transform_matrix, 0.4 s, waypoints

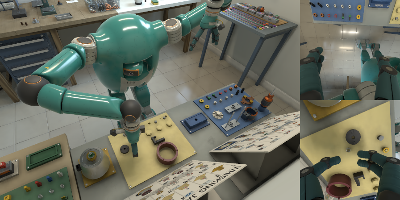R 492 -180 38, -1 -1 -100, -96 29 1, 36, tips 0 -29 129, 12 24 131, -12 24 131. L 259 314 274, 0 0 -100, 0 -100 0, 126, tips 0 75 145, 12 -74 147, -12 -74 147. Base. Camera 849 -295 709, -61 32 -72, 46 89 1
right matrix: -0.285 -0.958 -0.009 0.492 -0.958 0.285 -0.005 -0.180 0.008 0.007 -1.000 0.038; gripper: 0.036; thumb: 0.000 -0.029 0.129; index: 0.012 0.024 0.131; middle: -0.012 0.024 0.131
left matrix: 1.000 0.001 -0.005 0.259 0.001 -1.000 0.001 0.314 -0.005 -0.001 -1.000 0.274; gripper: 0.126; thumb: 0.000 0.075 0.145; index: 0.012 -0.074 0.147; middle: -0.012 -0.074 0.147
base: 0.000 0.000 0.000

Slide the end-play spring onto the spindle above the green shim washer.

right matrix: -0.327 -0.945 -0.003 0.494 -0.945 0.327 -0.007 -0.179 0.008 0.001 -1.000 0.028; gripper: 0.022; thumb: 0.000 -0.022 0.129; index: 0.012 0.017 0.131; middle: -0.012 0.016 0.131
